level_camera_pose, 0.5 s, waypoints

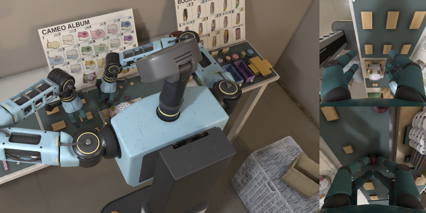R -110 1184 892, -20 98 -6, 30 0 -95, 14, tips 19 -14 131, 19 16 131, -19 9 129, -19 -8 130. L -187 1065 715, 16 98 8, -45 0 89, 70, tips 19 43 131, 19 -43 131, -19 -43 131, -19 43 131. Base. Camera 1204, 10 80 59, 99 -12 0
R472796473480598494530500405014t500500500i500500500m500500500r500500500 L453766429516598508455500589070t500500500i500500500m500500500r500500500 B500500500

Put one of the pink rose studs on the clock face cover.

R473785473480598494530500405000t500512495i500483493m500489494r500511494
